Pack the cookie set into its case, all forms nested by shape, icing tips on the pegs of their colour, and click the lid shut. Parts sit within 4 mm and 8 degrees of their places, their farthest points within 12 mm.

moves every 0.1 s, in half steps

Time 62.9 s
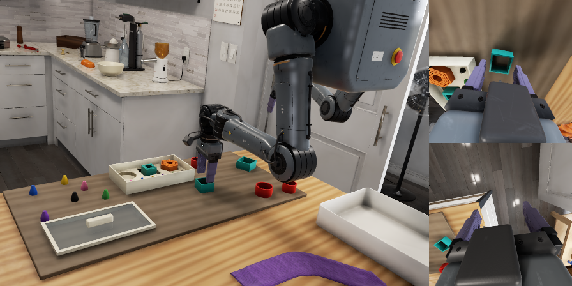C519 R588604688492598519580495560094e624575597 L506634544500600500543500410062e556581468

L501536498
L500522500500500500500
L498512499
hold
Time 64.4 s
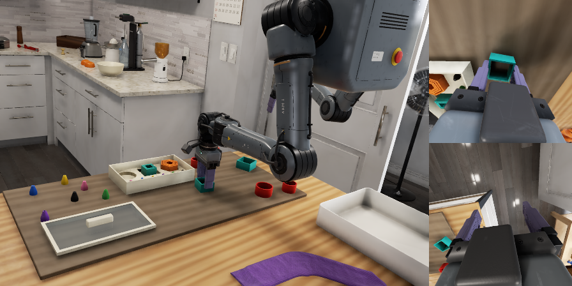C519 R588604688492598519580495560094e624575597 L507639544500600500544500410049e557581469

L500472500
L500456500
L500442500
L481438504500498500500
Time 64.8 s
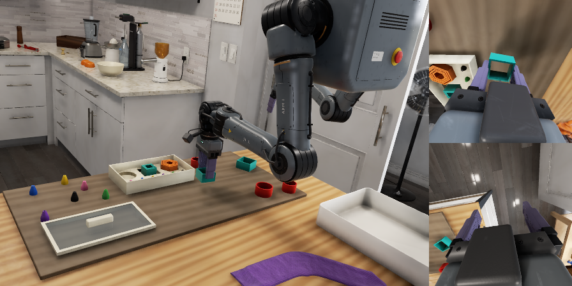C519 R588604688492598519580495560094e624575597 L506629544500600500544500410049e557581469

L446444515500492500500
L416460528500490500500
L402482533500490500500
L395496531499490502500
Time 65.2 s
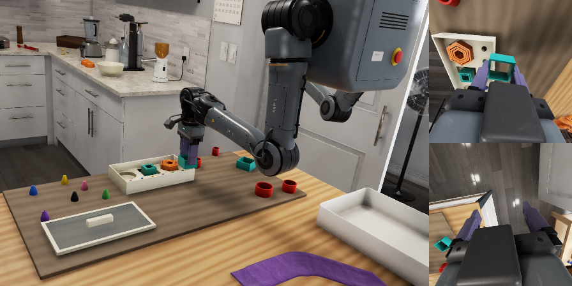C519 R588604688492598519580495560094e624575597 L488622550501600500551500414049e549584482

L395498531499492502500
L395500531499492502500
L395502531502492501500
L406508529502492501500
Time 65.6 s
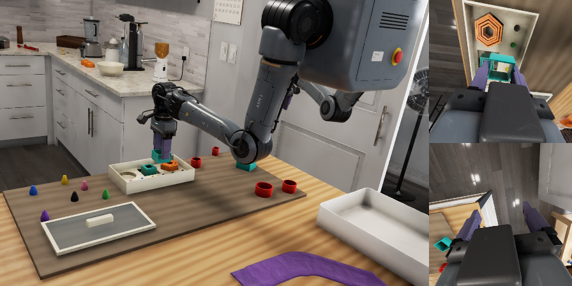C519 R588604688492598519580495560094e624575597 L465622557501600500556500417049e534583497

L427518523501492503500
L454524514499494502500
L483522504
L498516499
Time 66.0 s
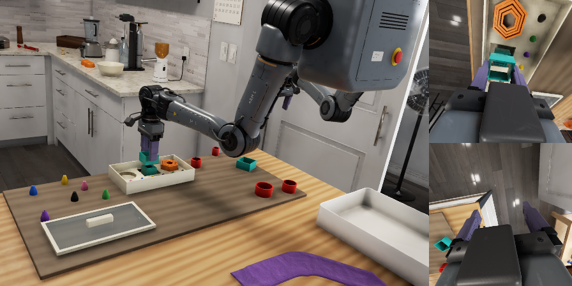C519 R588604688492598519580495560094e624575597 L456627559500600500559499419049e526581502

L501512498
L500508500
hold
hold
hold
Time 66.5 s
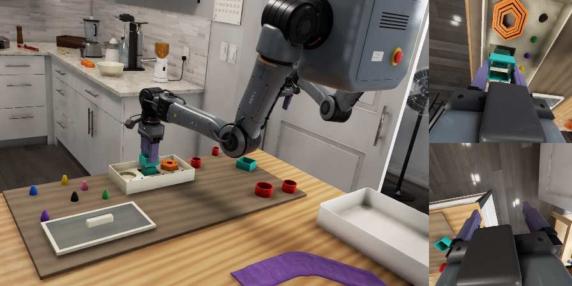C519 R588604688492598519580495560094e624575597 L456628559500600500559500419049e526581502

L502506501500498500500
L503514502
L503522502
L502526501
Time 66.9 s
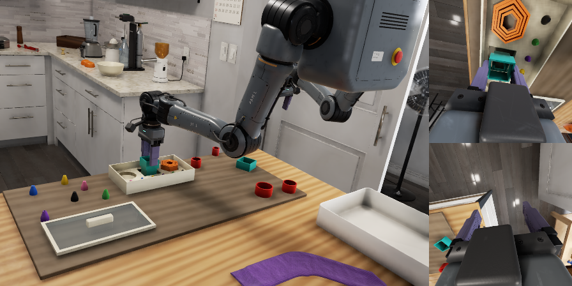C519 R588604688492598519580495560094e624575597 L457632560500600500559500420049e526581502

L500530500
L500532500
L500526500
L500520500
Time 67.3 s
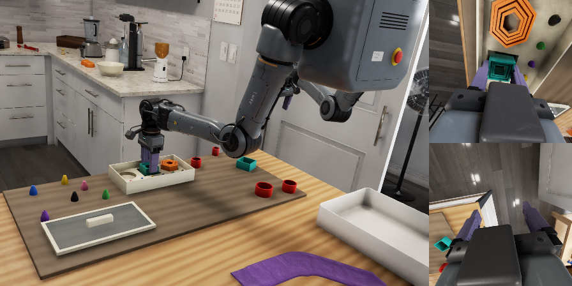C519 R588604688492598519580495560094e624575597 L457638560500600500559500420049e526581502

hold
hold
L500502500
hold
L500502500500500500513
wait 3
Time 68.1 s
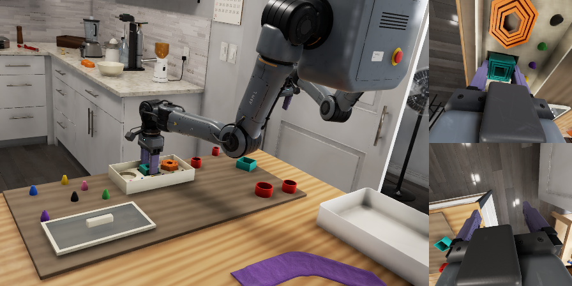C519 R588604688492598519580495560094e624575597 L457639559500600500559500420059e526581502

hold
hold
hold
L500496500
L500490500
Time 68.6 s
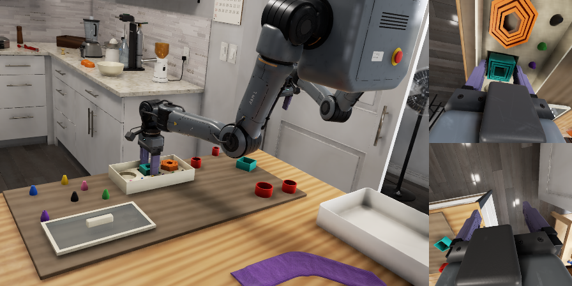C519 R588604688492598519580495560094e624575597 L457638559500600500559500420062e526581502

L500470500
L505452503
L534450517500494500500
L568460531500488500500
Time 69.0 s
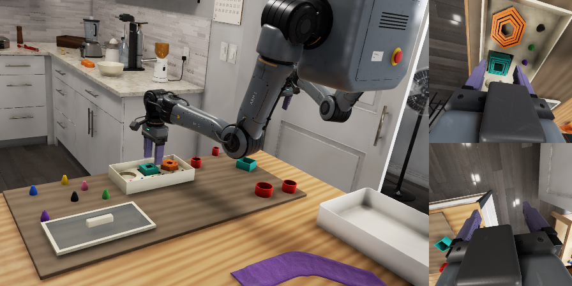C519 R588604688491598519580495560094e624575597 L462629562500600500562500421062e528582501

L589478539500488500500
L596492543500490500500
L597498544500490500500e521506482
L598500543500490500500e514504485
